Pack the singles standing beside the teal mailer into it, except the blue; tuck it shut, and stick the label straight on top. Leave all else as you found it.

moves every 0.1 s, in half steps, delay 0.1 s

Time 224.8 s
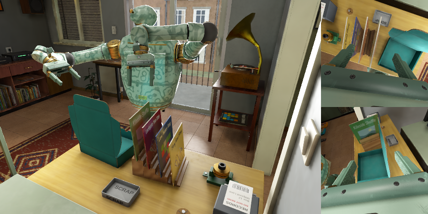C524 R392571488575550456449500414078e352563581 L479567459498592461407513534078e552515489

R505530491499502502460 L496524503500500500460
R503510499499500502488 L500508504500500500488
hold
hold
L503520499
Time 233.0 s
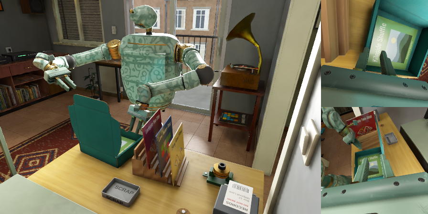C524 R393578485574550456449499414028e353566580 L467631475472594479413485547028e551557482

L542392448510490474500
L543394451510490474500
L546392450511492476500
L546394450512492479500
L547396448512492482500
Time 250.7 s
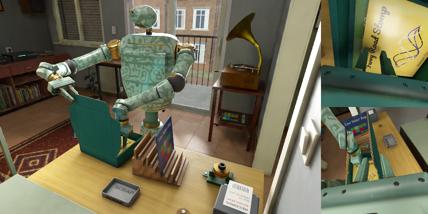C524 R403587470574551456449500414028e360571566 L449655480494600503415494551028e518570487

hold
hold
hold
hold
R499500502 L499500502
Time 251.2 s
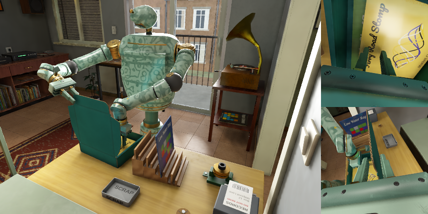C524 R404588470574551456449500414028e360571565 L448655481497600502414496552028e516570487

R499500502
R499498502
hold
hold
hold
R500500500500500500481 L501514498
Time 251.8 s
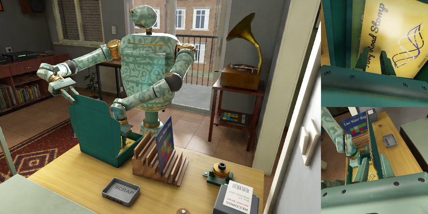C524 R404588470574551456449500414028e360571566 L448655481496600502414496552028e516570487

R502500501497500501500 L503528499
R503500504481500510500 L503528499
R502500505461500522500 L502518501
R503500506448500528500 L501514498
R503500504441500534500
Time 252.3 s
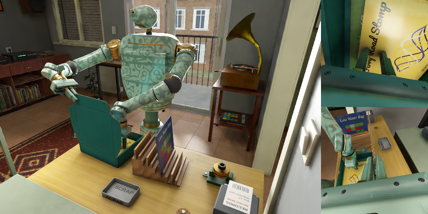C524 R404588471569549446450477416009e359573569 L448659481497600502414496552028e515573488

R503502504437500536500 L501514498500500500500
R504504505437500536500
R503506506438500534500
R503508506438500534500
R503512504437500536496
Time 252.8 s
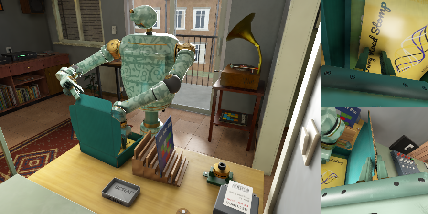C524 R406588473556530423468422446012e358583583 L448659481498600501414497552028e514573489

R503512504437498536500
R504514502437498536500
R503514499439498537500
R501514498439496537500
R499514497439494537500
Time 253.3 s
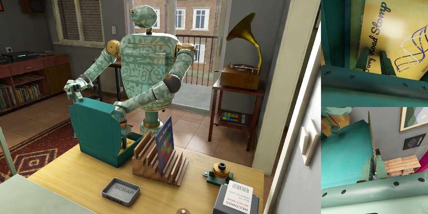C524 R407591475552500415501400500010e369601592 L448659481498600501414498552028e514573489

R499516497439492537500
R499516497440490538500
R499514497449490536496
R499510497459490530509
R499504497476494519500
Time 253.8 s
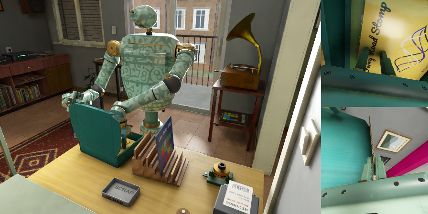C524 R407595475563477426530419551005e391616585 L448659481498600501414497552028e514573489

hold
R501502498499498502500
hold
R499502497 L502512501
hold
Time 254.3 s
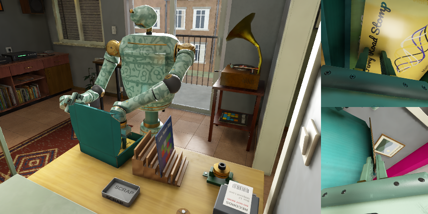C524 R407595475566476429533425557009e393616582 L448659481498600501414498552028e514573489

hold
L501500498500500500500
hold
R500500500
hold
hold
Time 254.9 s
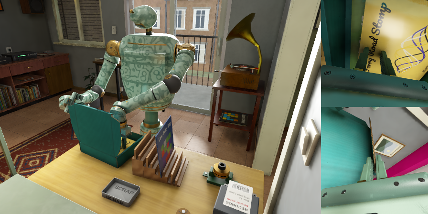C524 R406595475566476429533425557009e392616582 L448659481498600501414498552028e514573488

R501496498519504486509 L500502500
R501492498541510470500 L500504500
R503490499559512459500 L501504498
R503488499572512453500 L504504497
R502486501574510452500 L507504495
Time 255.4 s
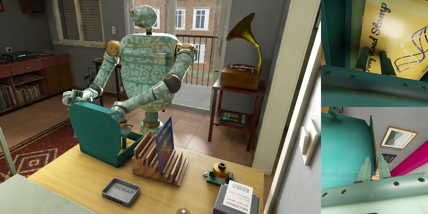C524 R407593475558485420520407532018e387615589 L448659481498600501414498552028e514573489

R497486505571506454500e371380511 L512504491
R488488514556504464500e400388507 L514504487
R481492522538502477500e444426515 L512504491
R481490531519500490500e472460526 L510504494
R477490538506496501500 L506504497
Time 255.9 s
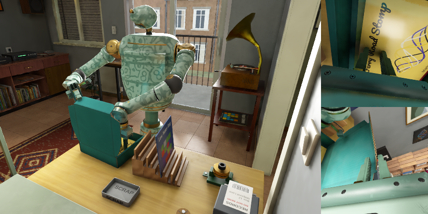C524 R405590477552512415486404477018e360590594 L451659478498600501414498552028e517572488

R480486528494482519500 L506484497
R485478510483466539500 L506460497500502500500
R488472500475452555500 L505430482499516506500
R486470501472442564500 L508410465495534513500
R483474502471438569500 L518400451491554520500
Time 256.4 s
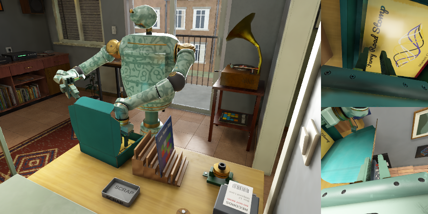C524 R399586483565522427515402484018e359587594 L452651477496600501417496556028e521568485

R483482502471440569500 L530400441490566522500
R482494499471440569500 L539404433489572524500
R479506497471440569500 L546410429489572524500
R476518498471440569500 L548416424488570521500
R474528497471440571500 L547418419489566519500
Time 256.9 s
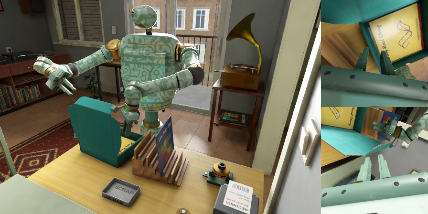C524 R394582483575553459566433534018e359577573 L460625460475597500464491593028e542559481

R473536495471442571500 L534420416492566519500
R474542493471442569500 L517418416492566519500
R479540493477450558500 L494424433495564518500
R484534496482462545500 L471434457496558516500
R491520500490478526500 L459450487498548512500
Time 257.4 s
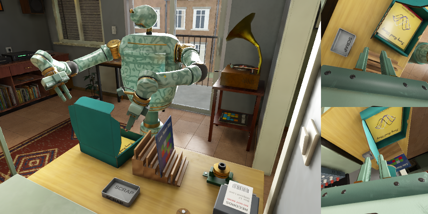C524 R387592481548584475559490580018e362572562 L467603438461591514526496596028e541555481

L458462506498536508500
R499498502499500502500 L472480510498518504500
R502498501 L490494506499506502500
hold
hold
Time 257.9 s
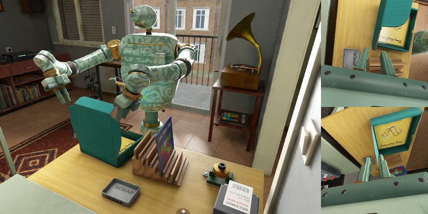C524 R386594480540588476551500586018e363573561 L459595437460588524552500586028e525551482

R507512499497500501496 L494512506499500502486
R515526497 L490526515
R519534494 L487534516
R518536492 L484536512
R516534491 L484536509
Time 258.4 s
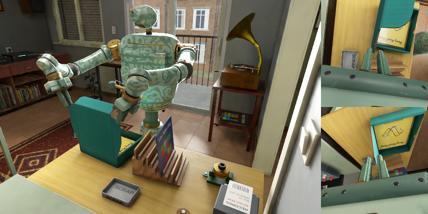C524 R388599479540588475551502586014e364576561 L457600439459588524552501585014e527554482

R514528492499504502500 L486530508498496499500
R508516498500522500500 L492516507498476499500e536508497
R505504503500544500500 L499504506499456502500e564504492
R506498506500558500500 L503498506501442503500
R505498507498566499500e490514531 L505498507502434501500
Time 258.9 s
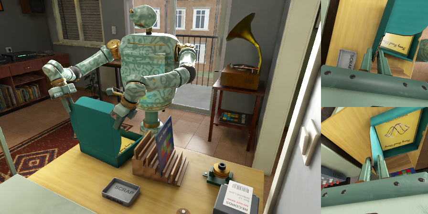C524 R391605478535588468565502576014e365580563 L454606441456588516536501593014e533558481

R507500508498568499500e493514526 L503498511502432501500
R509500509499570497500e494506515 L502498513501432503500
R513500509499570497500e498502504 L502498517501430503500
R518500510501570498500e505500491 L500498521502428501500
R521500507501570498500e512498477 L495496522502430501500
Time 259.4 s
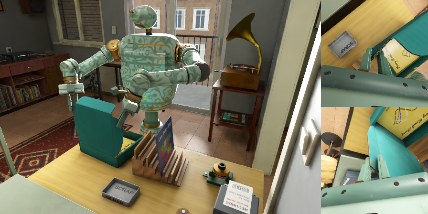C524 R393605480509588453598502522016e363583569 L455606444454588486473501596016e547554481

R525500505499568497500e519498465 L490496522502432501500
R531500501499560497500 L484496525501440503500
R536500497501548498500 L477498529501452503500
R533500490500530500500 L473498524502470501500
R520500493 L481498514
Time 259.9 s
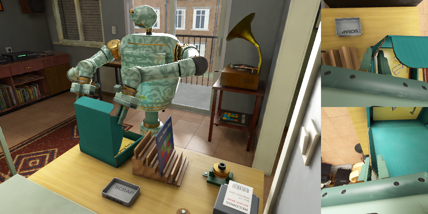C524 R400605481483587454593500464015e368582560 L453606450468587463424500565015e542547480

hold
R505500498503498499500
R505500498
hold
hold
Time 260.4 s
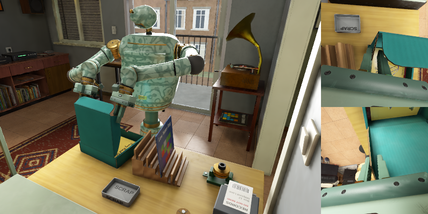C524 R401605480479587455591500459015e370581557 L451606452470588462421500561015e539547480

R500500500500500500500 L502500501500500500500
hold
hold
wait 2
R500482513503480499533 L512480502501518498533
R495466527504460500500 L526462503499538497500
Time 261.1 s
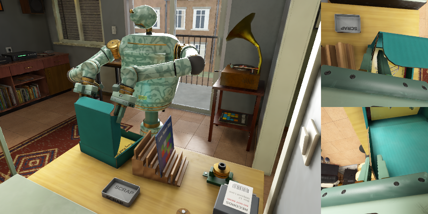C524 R401605480479587455591500458015e370581557 L451606452470588462421500561015e539547480

R490458531504450505500 L531454501497548494500
R485460528508446511500 L533460498493552487500
R475472516514442521500 L526472487487558477500
R468486505519438528500 L518486476483562468500
R464494499522434535500e502488488 L515494469481564464500
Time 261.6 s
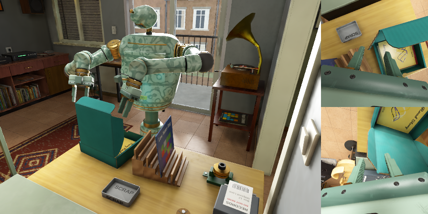C524 R398596486492589455599510503048e363576564 L459596451465590473456510589048e549544481

R465500497521436537500 L513500468479564463500
R470510493519440536500 L510512469480560466500
R470524488517446532500 L506526469481554469500
R475538484513456526500 L498538470484544475500
R479542484510468519500 L496542475489532483500
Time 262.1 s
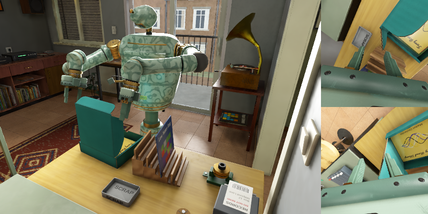C524 R389598485485593467574533559048e364574561 L461599442479594472517531593048e542545480

R490526490506484510500 L496526486493516492500
L499508497
R501498503
hold
R500500500500500500507 L500498500500500500507
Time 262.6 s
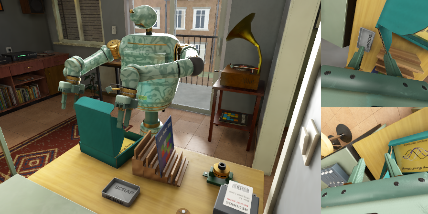C524 R386604482482594470561535571048e366577560 L461605439482594470533534588048e539548480

R501498494497502501500 L494498494500502500500
R508496489497504501500 L485496494499502502500
R524496493 L483496511
R538498498 L481498531
R543500496 L475500537
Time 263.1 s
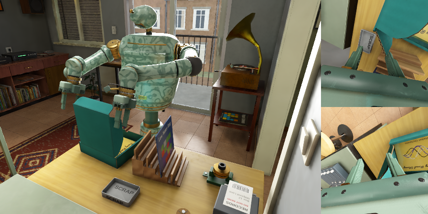C524 R388603481481593469562536569055e367577558 L458604439481594470534535588055e537548480

R541502493501500498500 L473500533503502499500
R530504491509496487500e518504480 L477504522517504498500
R518508492517492473500 L483508511531508497500
R512510491522482464500 L485510506540518494500
R509508491521468466500 L485508506540530497500
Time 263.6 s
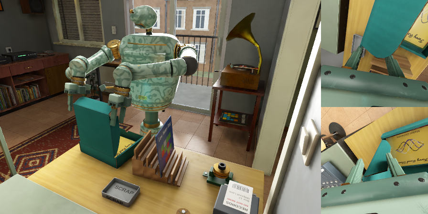C524 R397604479490596475563525573055e371577553 L453605445483597481537524590055e531549481

R510504490511450476500 L482504508528550504500
R513500489499436486500 L483502511513564509500
R516498491492438489500 L485500510506564510500
R513498493492448493500 L487498507504554509500
R507498495495470497500 L491498504502532508500
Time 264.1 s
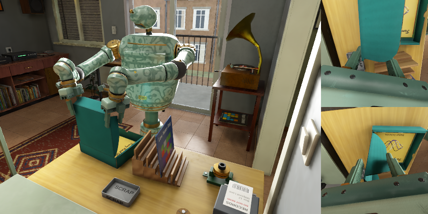C524 R399606476519597487526508596055e375578549 L449606447481597511574507567055e518553483

R503498499 L495500504
L501500503
hold
R500498500500500500500
Re505506498
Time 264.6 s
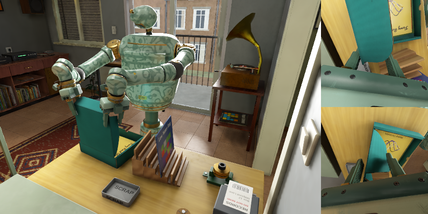C524 R400606476522597488512509599055e376579548 L448606447479597515583509555055e516554484

R505500507497502501492 L502502508497500501493
R512504527491502504500 L513506526491500504500e559502484
R521510546486502508500 L525512541486500508500
R529516555482502513500 L533518552483500511500
R535524558479502514500 L535526558482500513500
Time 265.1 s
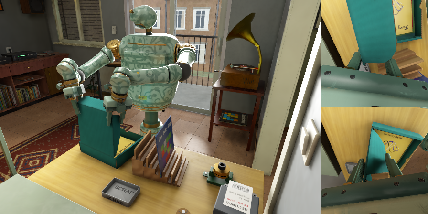C524 R403607480519597483512515598048e374583554 L451608451477597509582515555048e528555481

R534530555480500512500 L533532557482500513500
R531536551484500509500e502550556 L530536553484502512500
R530544549487500507500 L528544552488502509500
R529550548490500506500 L526550548492502507500
R528554545490500506500 L525556546494500503500
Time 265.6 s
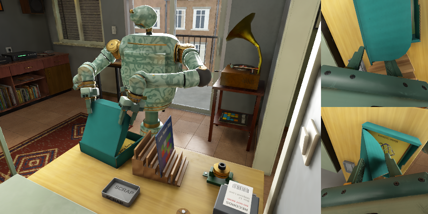C524 R411615494509594466510533594048e372595569 L459616465466594492580533550048e550562482

R526556539491502504500 L523558542494500503500
R524560536492502502500 L520562538494500503500
R521560532494500503500 L518562533494500503500
R517556527494500503500e521532548 L514558528496502503500
R512542520495500504500 L510544519496502503500
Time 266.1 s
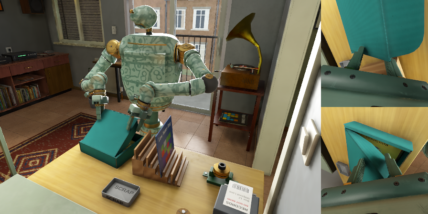C524 R417631505504591458508541591048e376606583 L466632476461591485578541548049e559572487

R508522511 L505526512
hold
R502500501501500498500
hold
hold
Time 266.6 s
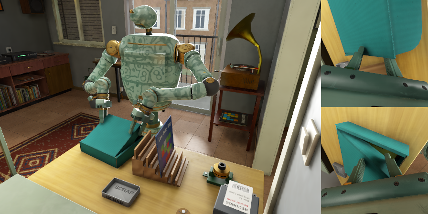C524 R419637507502590456507544590048e378609588 L467637478459590483577544546048e561576489

L515490490
R500500500 L525478479
L519460474
L505448478
L491450491506496501500
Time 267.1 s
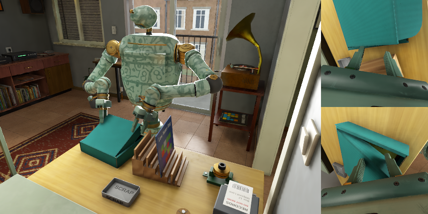C524 R419637507502590456507544590048e378609588 L471631474460590484577543546048e565573489

L482460513512492502500
L469478549528484504500
L456490585542474507500
L448494604549468511500
L446496607551468512500
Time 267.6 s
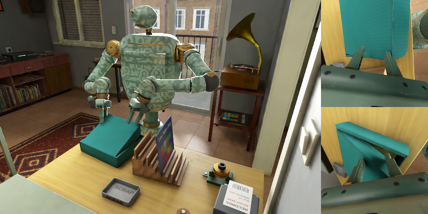C524 R419637507503590456507543590048e378609588 L463624487457590499567532567048e560569486

L458506582541476509500
R499498502 L471518553527484505500
R486490508 L483530523514492503500
R472480514 L491538504
R471466507 L496526498
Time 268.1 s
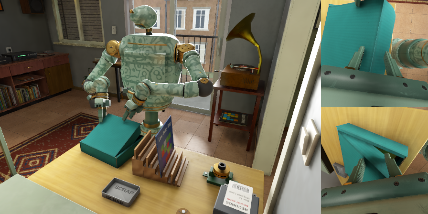C524 R417635508503590456507543590047e377608589 L454629502451586516553515584048e553576487

R476454494 L501510498
R484452480500502500500
R491462466502504496500
R500488441502510492500
R506510419504516489500e539512437
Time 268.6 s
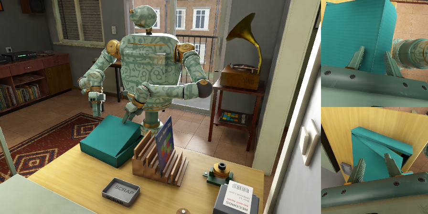C524 R412625503503590457510543590047e372602584 L454631502450585516553515584048e553578488

R510522398505518487500e552514426
R511528388506520485500e559506418
R512530381506522485500 L500500500
R513530380504524484500
R512530381504524484500
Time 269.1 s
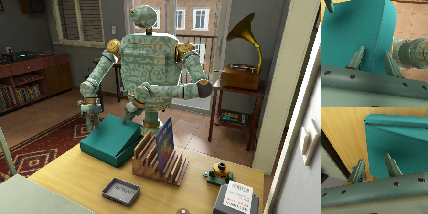C524 R415632474509592462532534588047e386604563 L454631502451585516553515584048e553578488

R511530388504522484500
R510532407502518488500
R508534431502514492500
R505544462500508496500
R503554486 L500500500
